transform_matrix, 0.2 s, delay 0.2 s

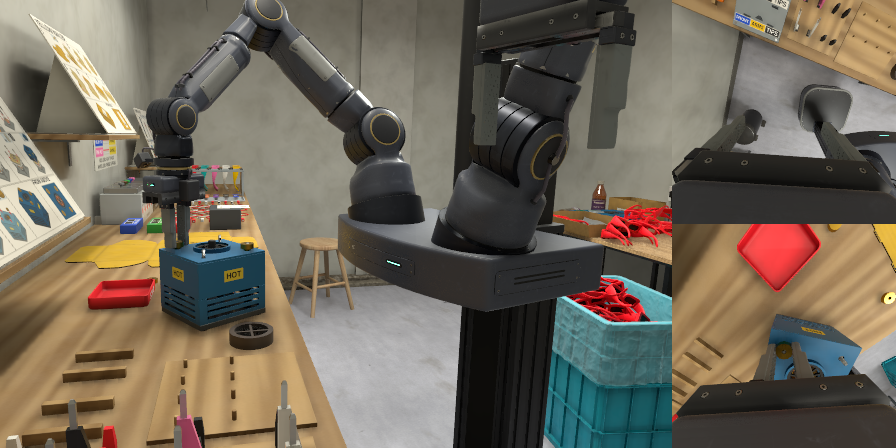R 485 -201 142, 0 0 -100, -81 -58 0, 22. L 299 439 343, 0 0 -100, 0 -100 0, 110. Base. Camera 654 744 337, -46 -87 -17, -88 47 2
right matrix: 0.583 -0.812 0.000 0.485 -0.812 -0.583 0.000 -0.201 0.000 0.000 -1.000 0.142; gripper: 0.022
left matrix: 1.000 0.000 -0.002 0.299 0.000 -1.000 0.000 0.439 -0.002 0.000 -1.000 0.343; gripper: 0.110
base: 0.000 0.000 0.000

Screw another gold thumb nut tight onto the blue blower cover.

right matrix: 0.129 -0.992 -0.001 0.485 -0.992 -0.129 0.000 -0.201 0.000 0.001 -1.000 0.143; gripper: 0.037
left matrix: 1.000 0.000 -0.001 0.299 0.000 -1.000 0.000 0.439 -0.001 0.000 -1.000 0.343
